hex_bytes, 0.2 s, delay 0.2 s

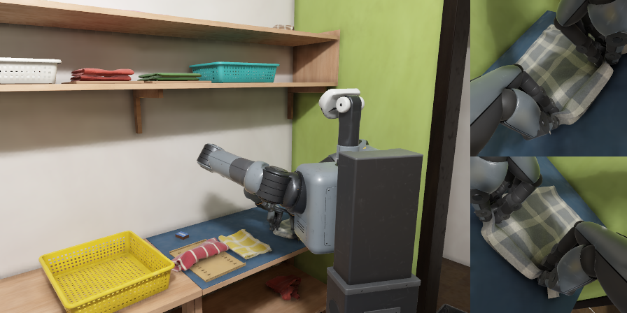R 261 644 1389, 0 100 2, 51 -1 86, 0, tips 16 35 124, 24 49 125, 6 50 124, -13 47 121. L 177 644 1475, 1 100 0, -87 1 -48, 0, tips 17 -36 123, 24 -50 125, 6 -50 125, -13 -48 121. Base. Camera 663, 0 20 98, 100 2 0

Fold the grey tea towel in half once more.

803828726800800800FFF8008008008008008008008008008008008007E57DF72C800800800FF7800800800800800800800800800800800800800800800
